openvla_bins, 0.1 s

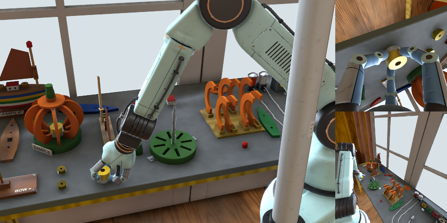R -179 185 1004, -43 63 65, -79 -61 7, 33, tips 0 -15 146, 24 13 146, -27 14 146. Base. Camera 737, 3 -83 -55

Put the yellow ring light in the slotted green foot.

128 128 128 128 128 128 31 128 128 128 128 128 128 128 128 128 128 128 128
